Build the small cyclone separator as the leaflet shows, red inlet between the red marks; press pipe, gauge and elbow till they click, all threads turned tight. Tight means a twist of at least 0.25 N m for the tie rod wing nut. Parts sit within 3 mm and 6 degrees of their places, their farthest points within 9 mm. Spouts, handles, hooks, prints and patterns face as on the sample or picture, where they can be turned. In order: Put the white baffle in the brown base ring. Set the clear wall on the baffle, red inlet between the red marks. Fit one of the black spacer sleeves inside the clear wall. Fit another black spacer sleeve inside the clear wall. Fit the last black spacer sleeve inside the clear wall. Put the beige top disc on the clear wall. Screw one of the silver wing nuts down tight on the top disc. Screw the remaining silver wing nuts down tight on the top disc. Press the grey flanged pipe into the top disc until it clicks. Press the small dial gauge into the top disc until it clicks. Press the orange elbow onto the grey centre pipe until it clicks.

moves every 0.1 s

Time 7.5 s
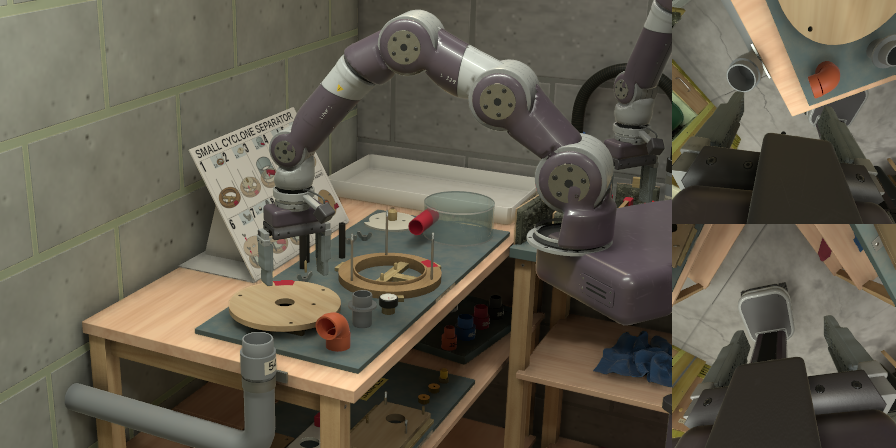C520 R640671742500600499590500543094e656553709 L480679674500600499591500542094e527574656

R501499500 L501499500
B503499504
R502500499 B511498513
L501499500 B521495526
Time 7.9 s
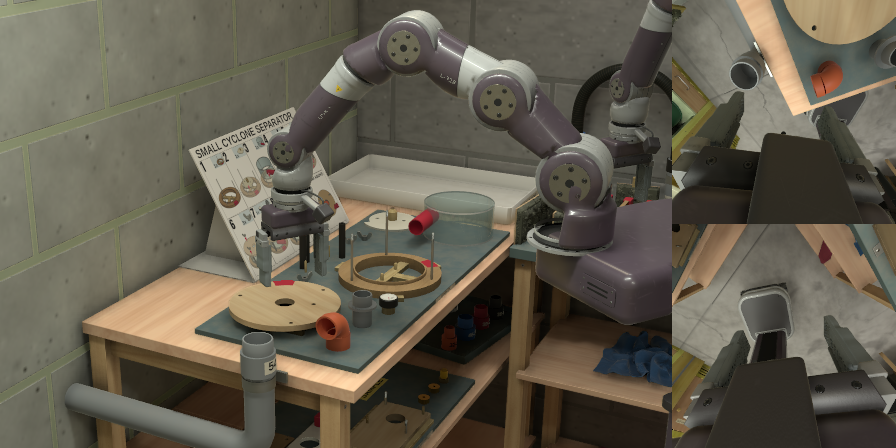C520 R637670744500600500589500545094e655553711 L479679672500600500589500545094e526574656

R500501502 B532493540
B542492551
B550491560
B555490567
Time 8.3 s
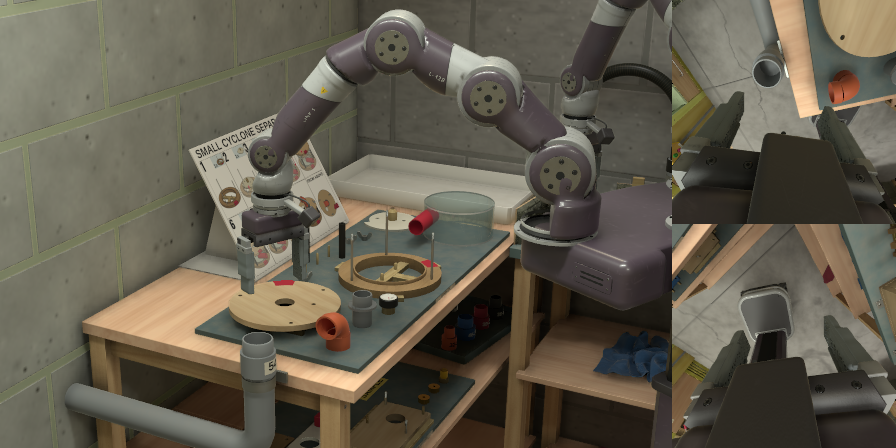C520 R615671762500600500581500559094e639553729 L470679665500600499581500559094e520574657

B559490573
B561490575
B561490575
B559490572
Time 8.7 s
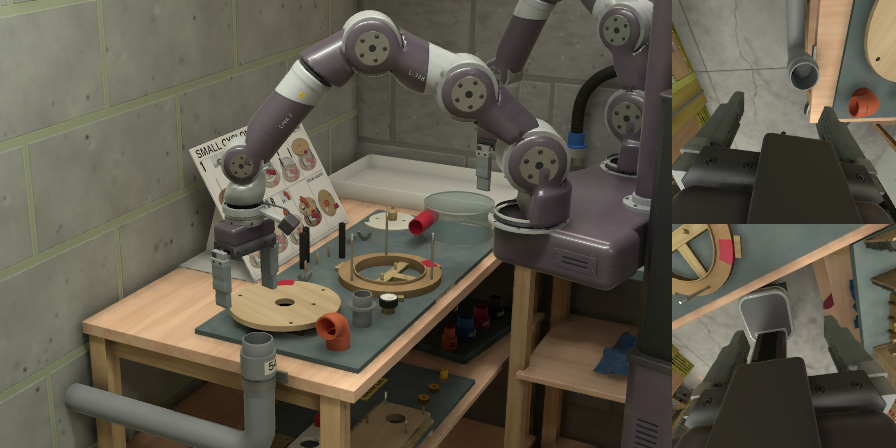C520 R579671780501600499565500576094e611553753 L459679653500600499566500575094e511574656

B555490567
B548491560
B540492550
B531494539
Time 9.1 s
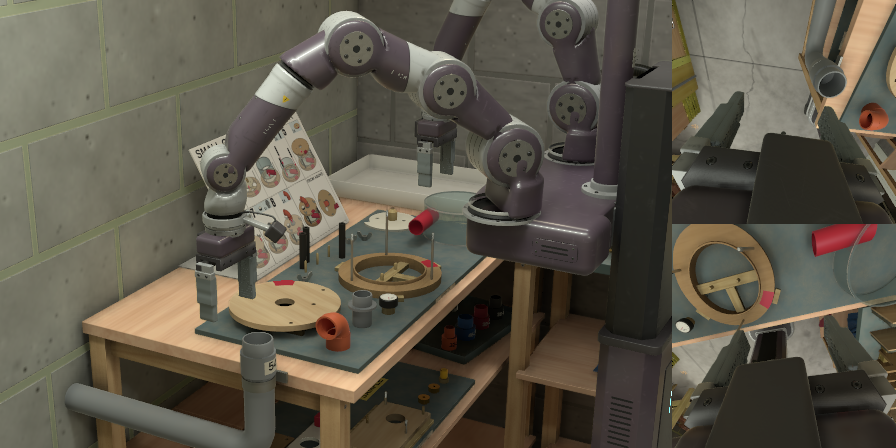C520 R550671787501600500552500586094e584553767 L454679642501600499552500585094e504573653

B521496526
B510498513
hold
hold
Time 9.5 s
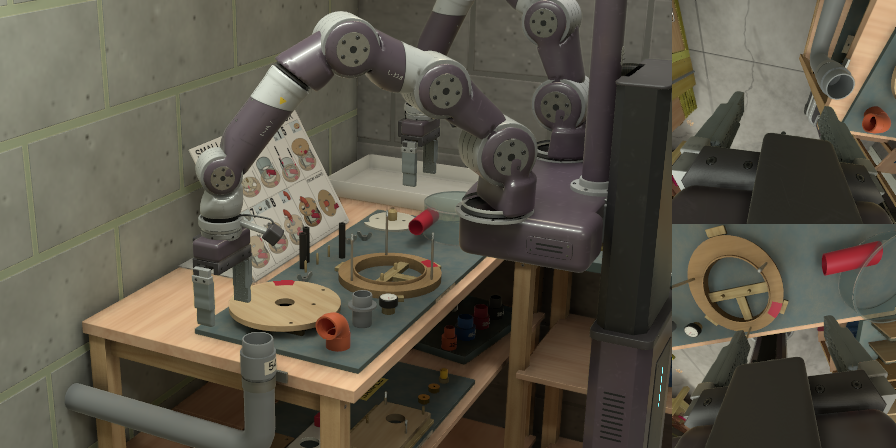C520 R545670788501600500549500587094e577553770 L453679639500600499549500587094e502573652

hold
hold
hold
L500499501
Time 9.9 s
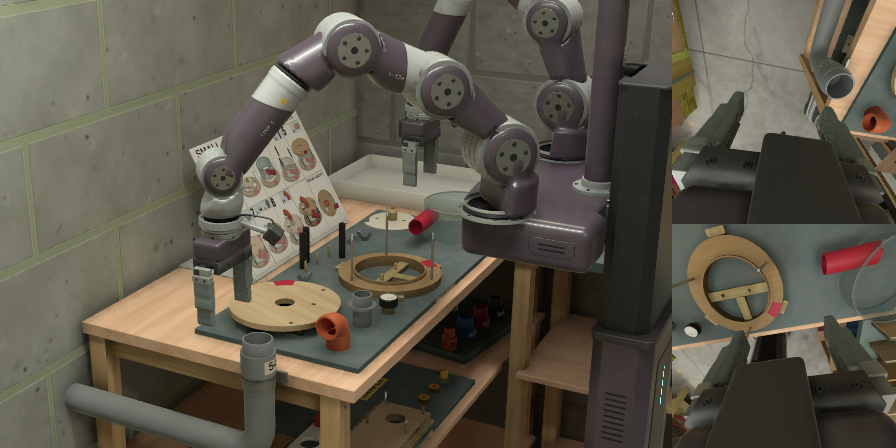C520 R544671788501600500549500587094e576553770 L453679639501600499549500587094e502574652

hold
hold
hold
R500502506500500500460
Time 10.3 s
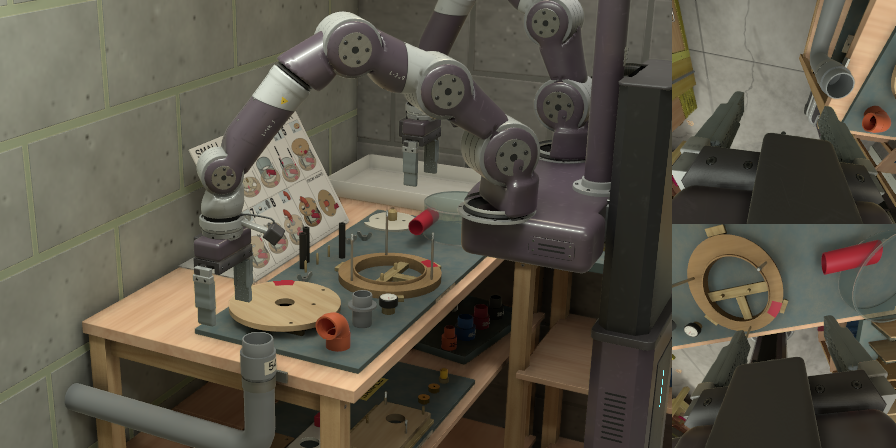C520 R545671788501600500549500587094e577553770 L453679639500600499549500587094e502574652

R499506514500500500460
R497512526500500500460
R495516536
R495519543
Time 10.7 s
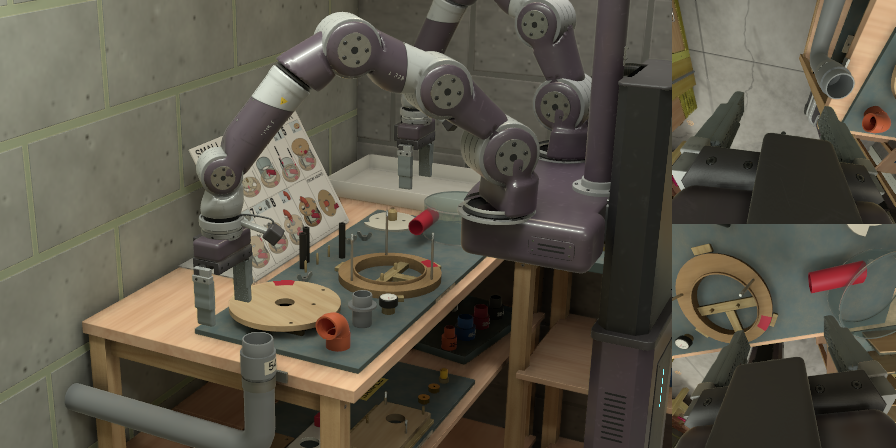C520 R543677800501600499549500587089e573558777 L453679639500600499549500587094e502574652

R495521547501501501500
R494521548501501501475
R494521548501501500500
R494521548
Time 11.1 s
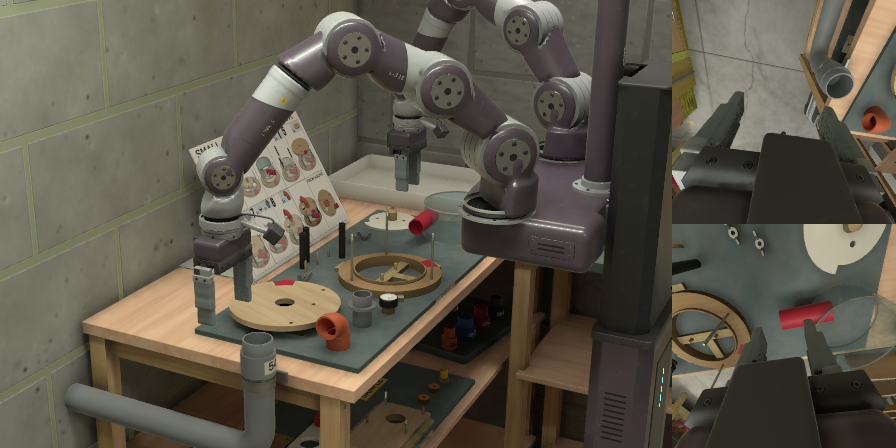C520 R540686820501600498550501587048e569569791 L453679639500600499549500587094e502574652

R494522548
R493521548
R493521547502501501500
R494521547
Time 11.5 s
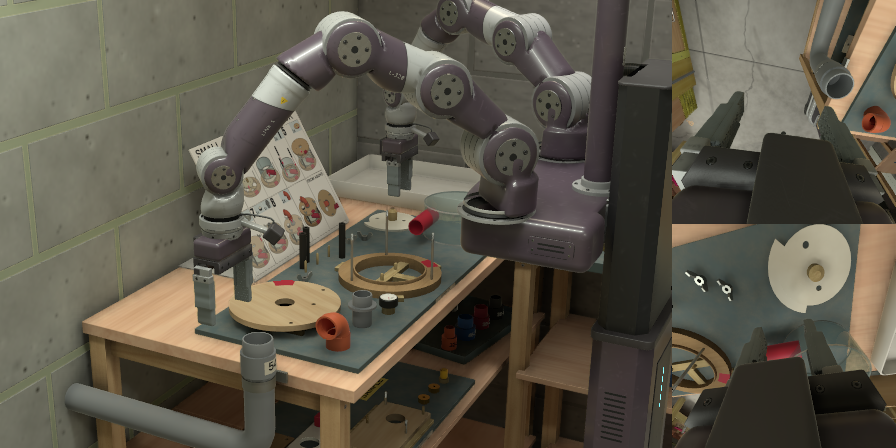C520 R537696840501600499551501586048e567584804 L453679639500600499549500587094e502573652

R494521545
R495520537
R496519528
R498515517
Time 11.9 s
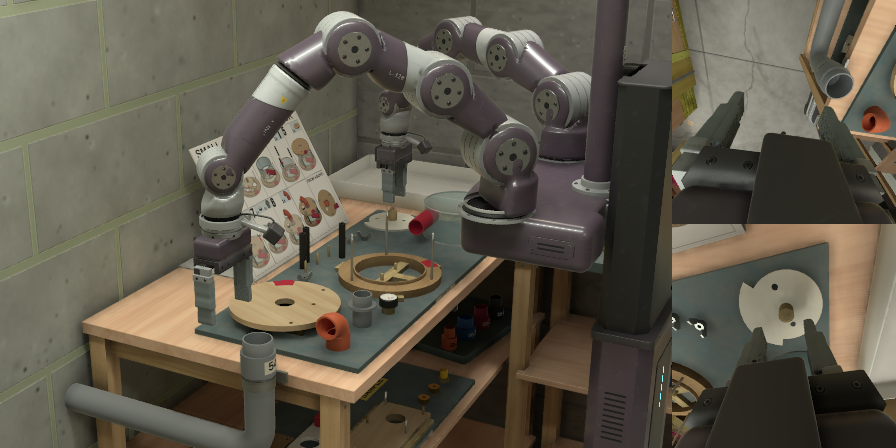C520 R536705855501600499551500586048e566600812 L453679639500600499549500587094e502573652

R499510508
R500504502
hold
hold
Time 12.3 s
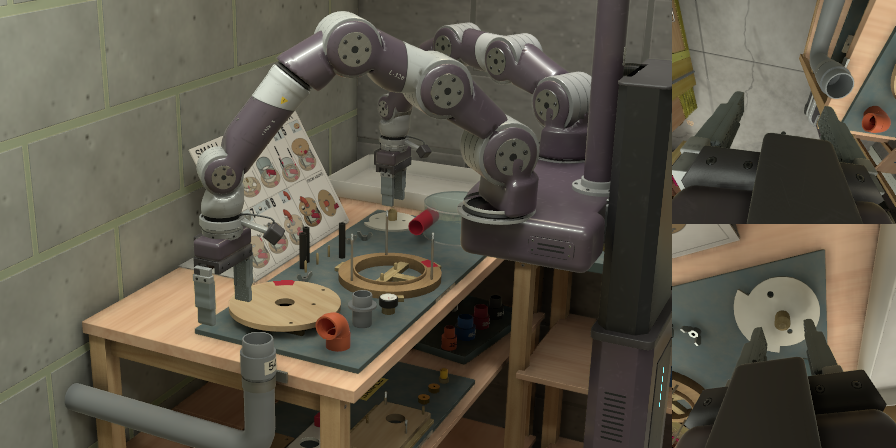C520 R535707856500600500551500586048e566603813 L453679639500600499549500587094e502573652

hold
hold
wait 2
R501505499
R501512499500501500500
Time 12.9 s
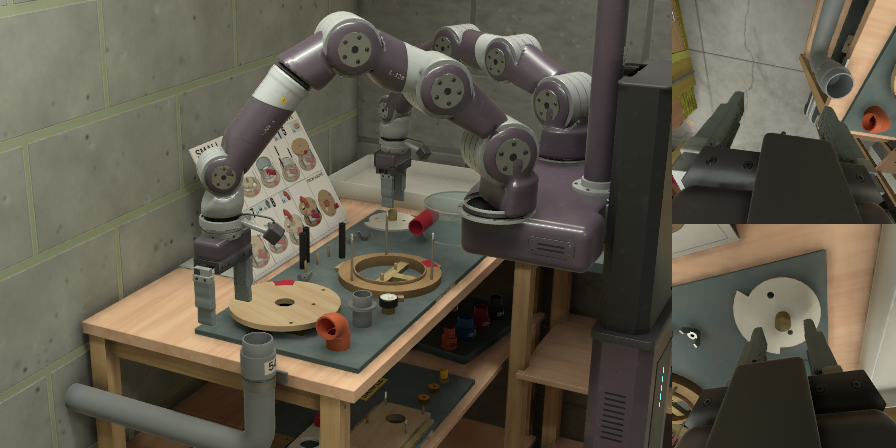C520 R535709856500600500551500586048e566604813 L453679639500600499549500587094e502573652

R501518499
R501519499500500500500
R501515500
R501509500
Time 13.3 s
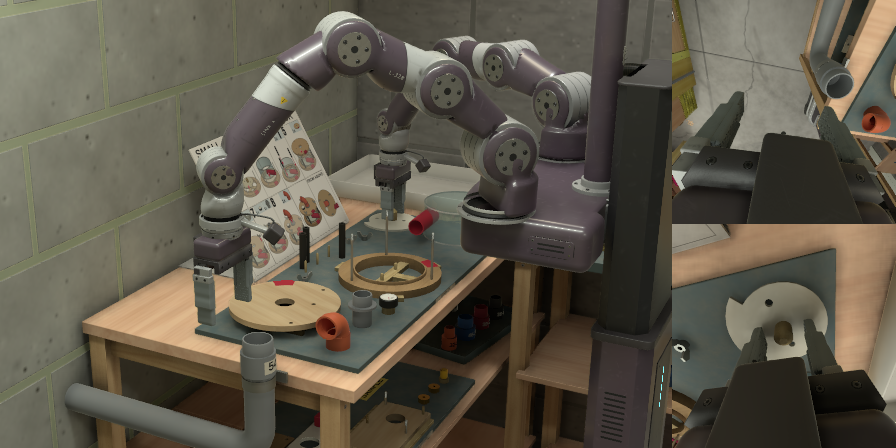C520 R535716856501600500551500586048e565610814 L453679639500600499549500587094e502573652

R501504500
R501502499
hold
hold
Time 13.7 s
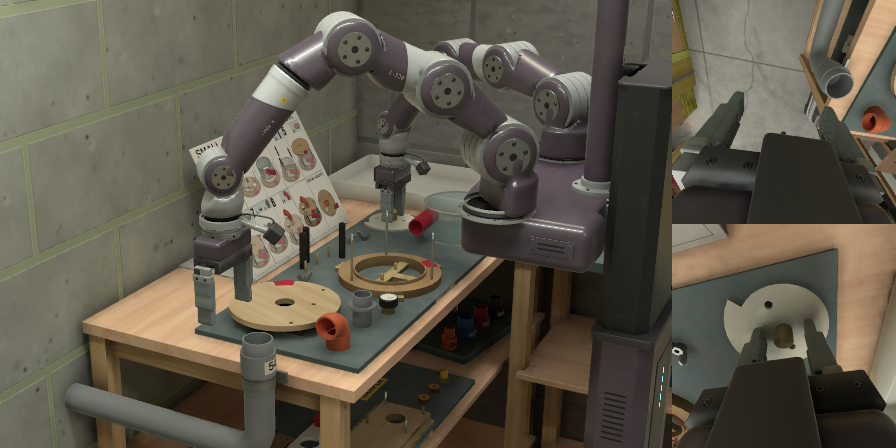C520 R535717856501600500551500586048e565612814 L453679639500600499549500587094e502573652

R501499500500500500460
R501499500500500500460
R501499500500500500470
hold
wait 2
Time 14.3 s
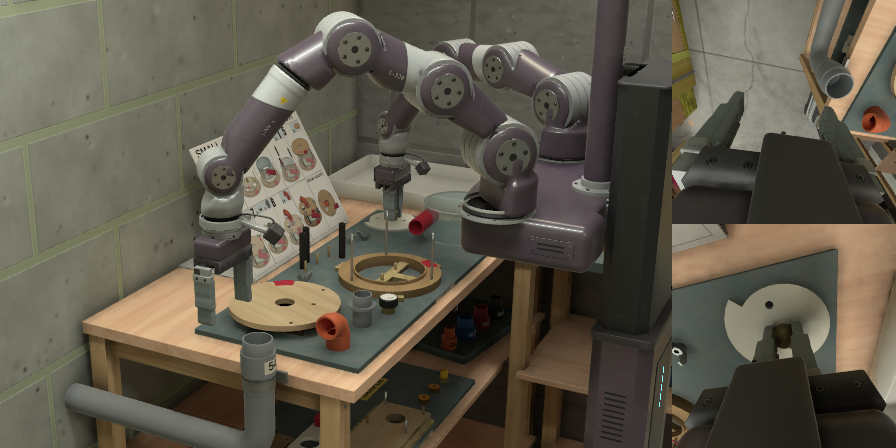C520 R535717856501600500551500586021e565612814 L453679639500600499549500587094e502573652

R501492499
R501482499
R501468498
R501456497500499500500
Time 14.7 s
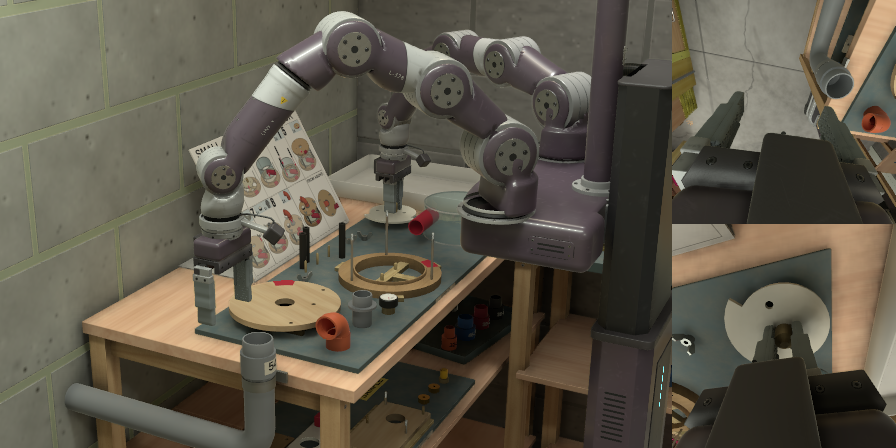C520 R535710856501600500551500586021e566605813 L453679639500600499549500587094e502573652

R501451493500497500500
R501452486499495500500
R500460472499489500500
R499469459499482499500
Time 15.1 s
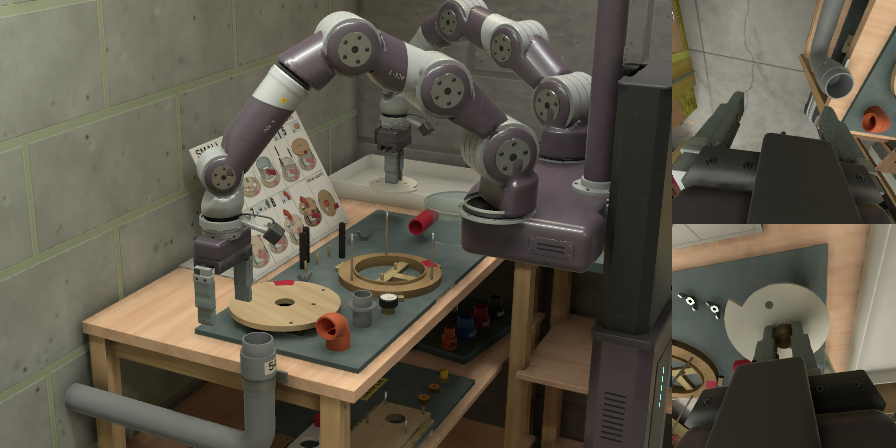C520 R535691849500600501543500590021e567587807 L453679639500600499549500587094e502573652

R498478450499479499500
R498483446499477500500
R498486445499476500500
R498488445499477499500
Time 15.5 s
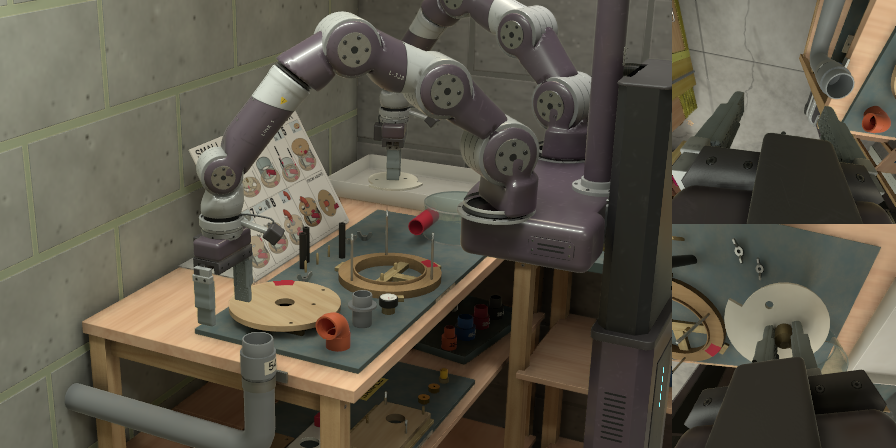C520 R533683827500600501511499599021e567573794 L453679639501600499549500587094e502574652

R498490445499477499500
R498493444499476500500
R498495444499475500500
R498497444499476500500
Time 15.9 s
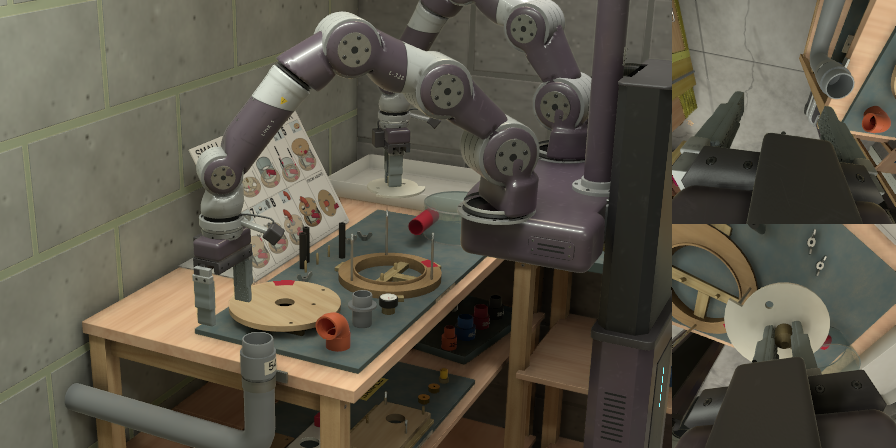C520 R531679804501600501476499597021e566565780 L453679639501600499549500587094e502574652

R498499443499476500500
R498500443499476500500
R498501445499476500500
R498505448499477500500
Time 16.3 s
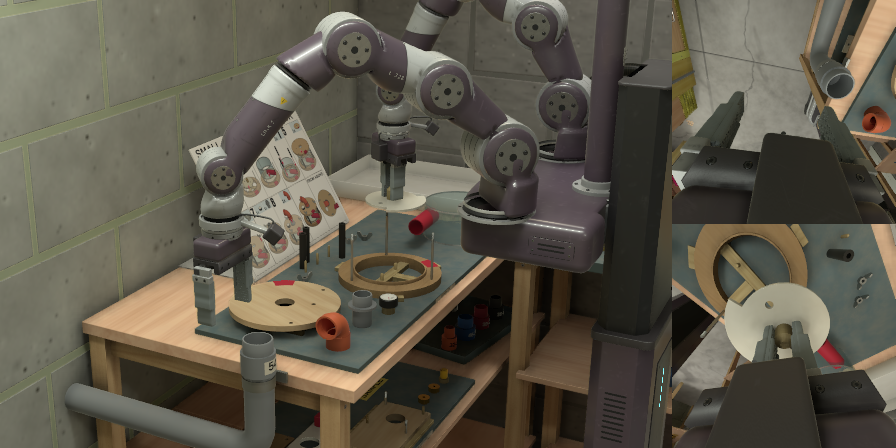C520 R529679780500600502444499583021e564562767 L453679639501600499549500587094e502574652

R499516458498482500500
R499529471498487500500
R499539486499493500500
R500543496
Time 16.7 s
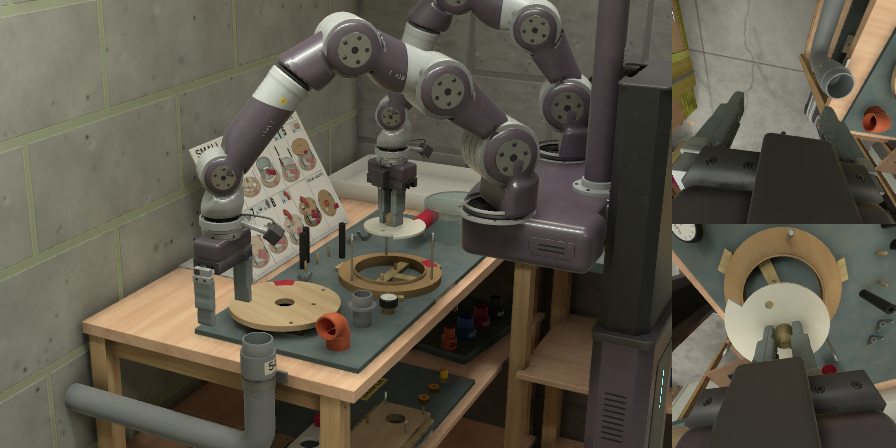C520 R528691767501600500429500570021e556569761 L453679639500600499549500587094e502573652

R501541500
R502537500
R501526500
R501516500
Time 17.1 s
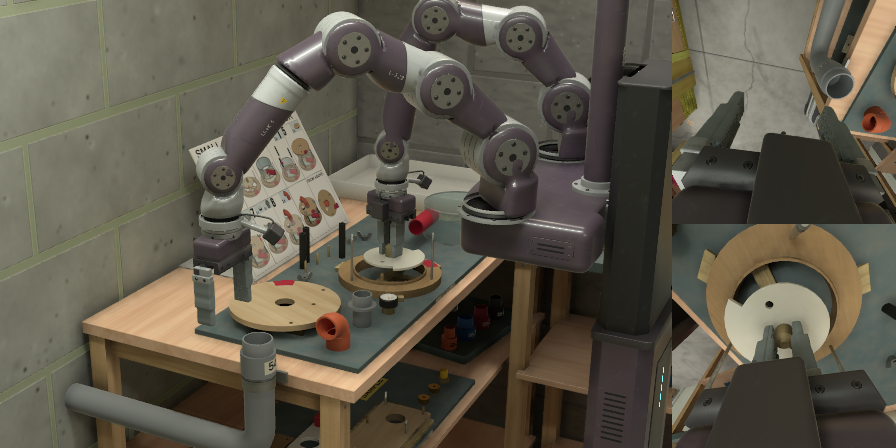C520 R528706767501600500429500570021e548581763 L453679639500600499549500587094e502573652

R502507500
hold
hold
hold
hold
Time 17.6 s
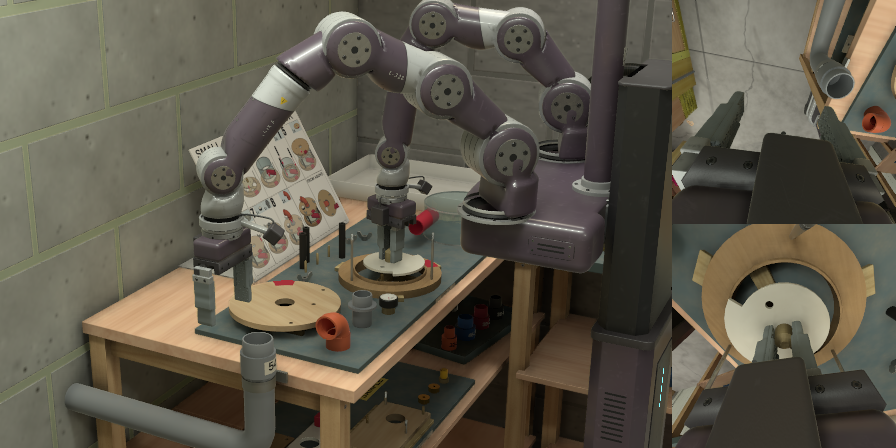C520 R528708767501600500429500570021e547583763 L453679639501600499549500587094e502573652

R501503501
R501506501
R501506500
R501505500
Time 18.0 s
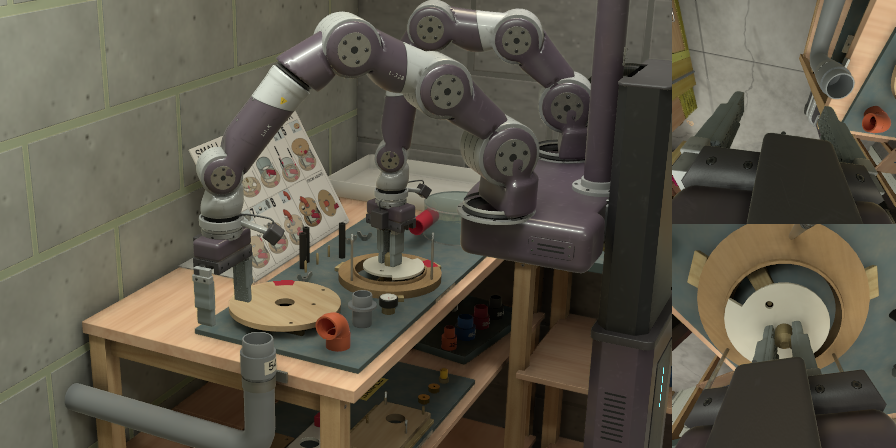C520 R528710767501600500429500570021e546584763 L453679639501600499549500587094e502573652

R501504500
R501503500
R501502500
hold
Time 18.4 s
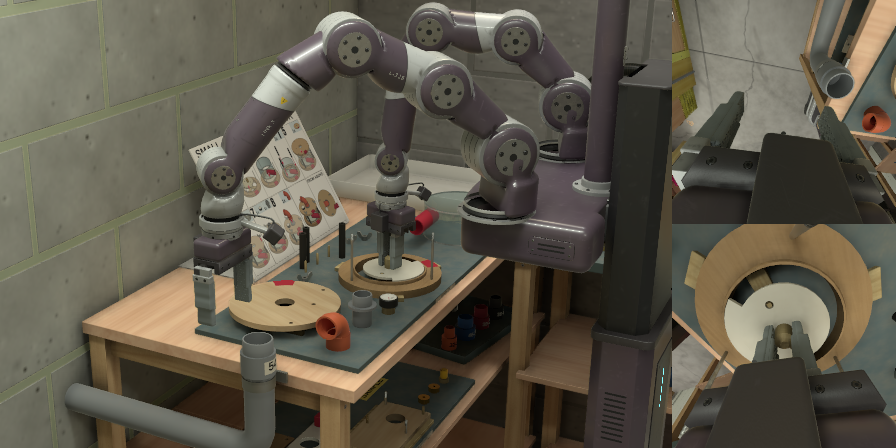C520 R528712767501600500429500570021e546586763 L453679639500600499549500587094e502573652

hold
hold
R501504501
R501508501500499500500
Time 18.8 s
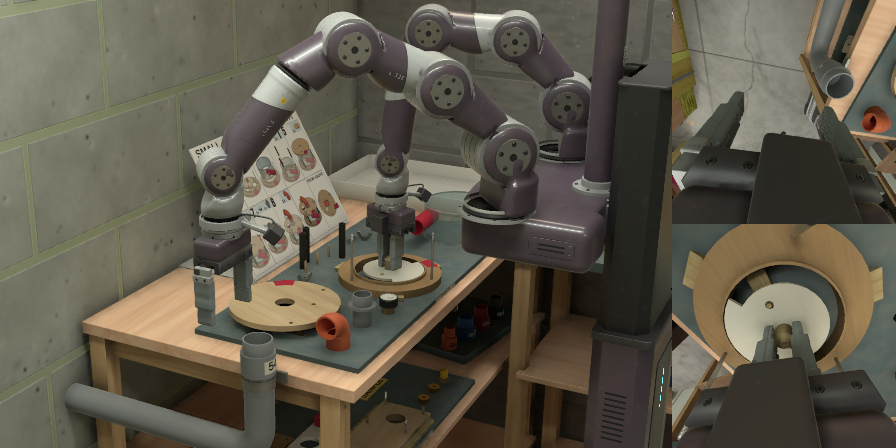C520 R528713767501600500428500570021e546586763 L453679639500600499549500587094e502574652

R501509500
R501508500
hold
hold
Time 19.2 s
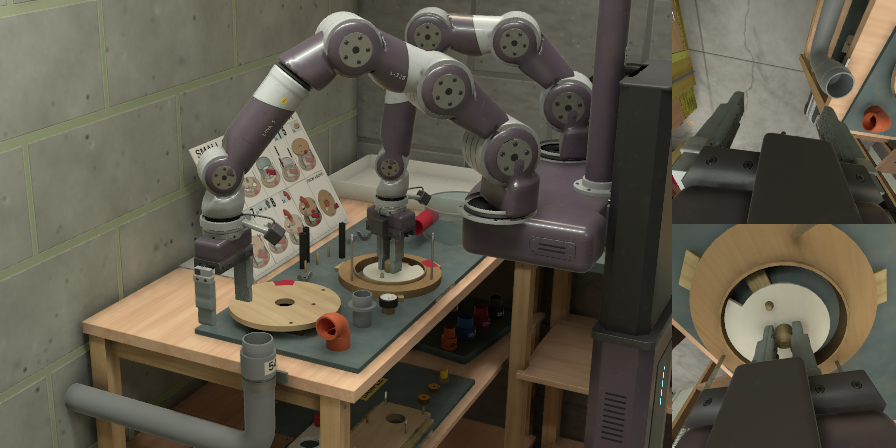C520 R528714767501600500428500569021e545588764 L453679639500600499549500587094e502574652

hold
R501503500
R501500500500500500512
R501499500
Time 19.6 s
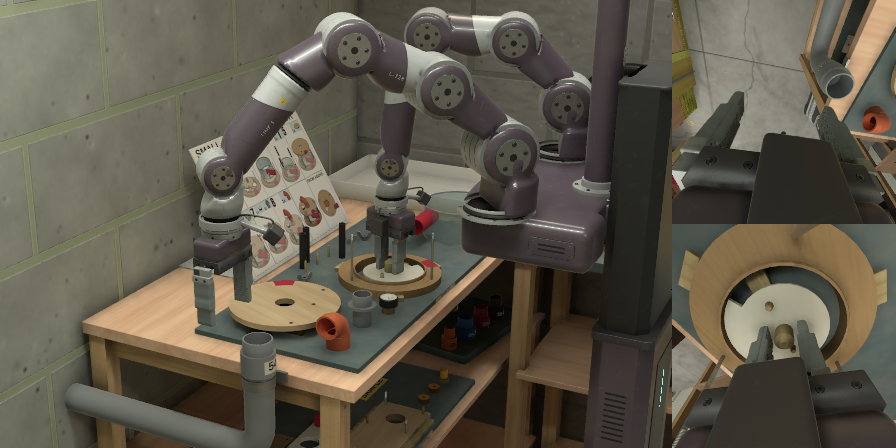C520 R528714767501600500428500569033e545588763 L453679639501600499549500587094e502574652

hold
hold
R502498501
R502493501
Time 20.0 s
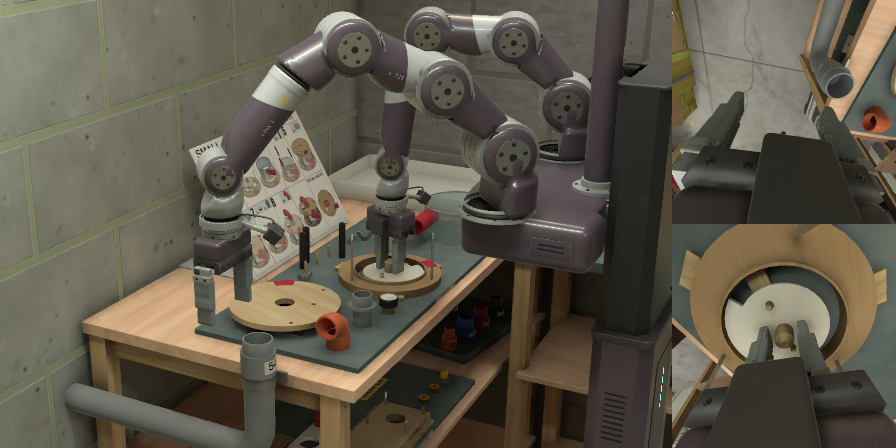C520 R528713767501600500428500569033e545588763 L453679639500600499549500587094e502573652

R502485501
R503472502
R506463505
R516465513500498500500
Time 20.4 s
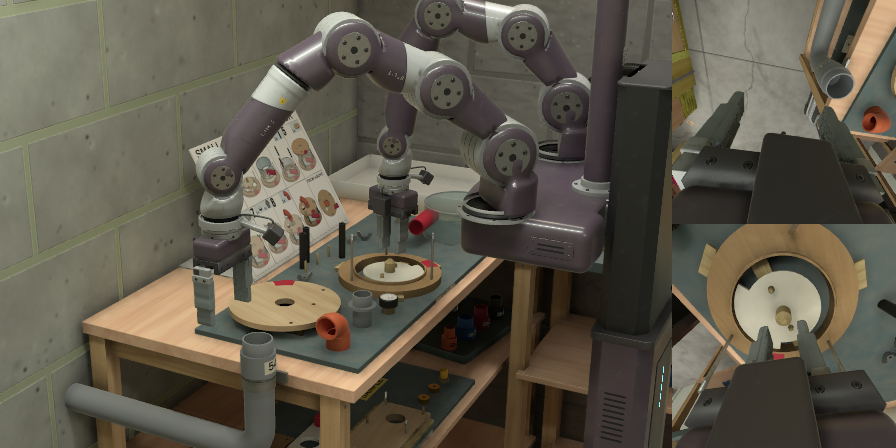C520 R530701768500600500428500569033e550578763 L453679639501600499549500587094e502573652

R526473523500496500497
R533484532500496500500e518482524 Le499502500
R537491537500496499500
R538494538500495499500
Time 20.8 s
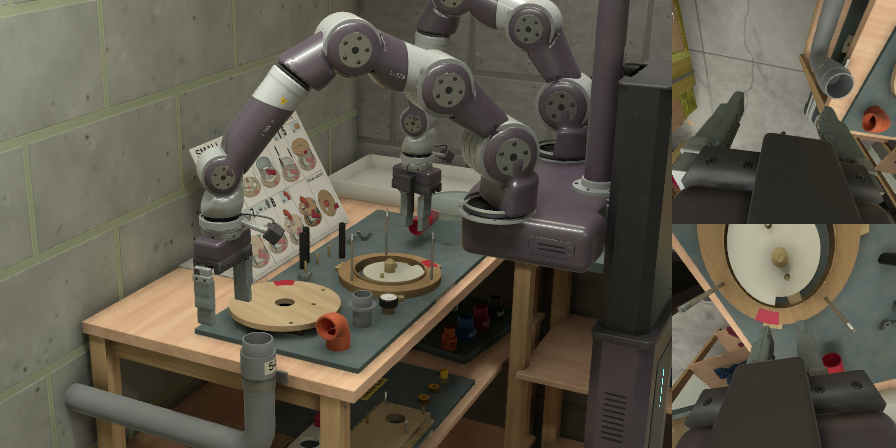C520 R544695781500600500423500564030e559569773 L453679639501600499549500587094e502574652

R539495537501495500500
R540495537501495500500
R540494537501495499500
R540494538500495499500
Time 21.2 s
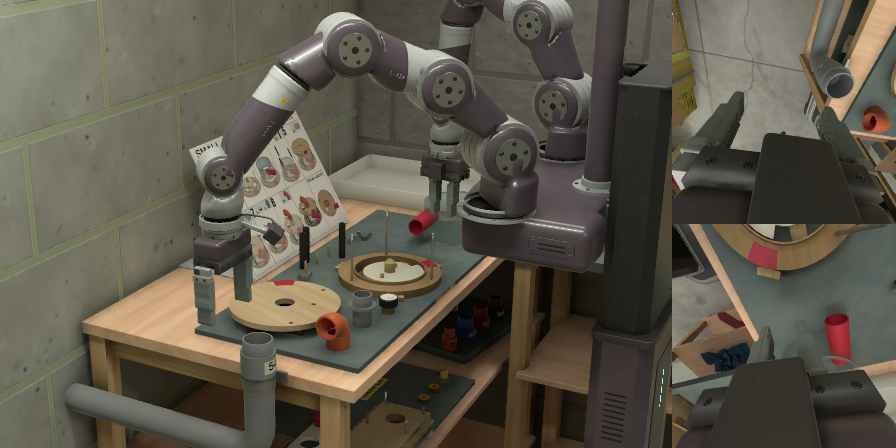C520 R560692796500600500419500558030e570566785 L453679639501600499549500587094e502574652

R540495538500494499500
R540497538500495499500
R540498538501495499500
R539498538501495500500
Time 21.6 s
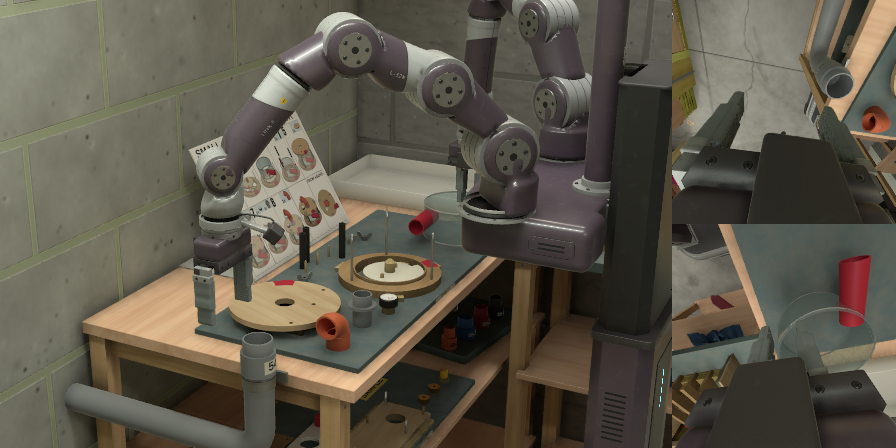C520 R575691810500600500415500552030e584565796 L453679639501600499549500587094e502574652

R538499536501495500500
R533503531501496499500
R526507524501497499500
R516508515500498499500
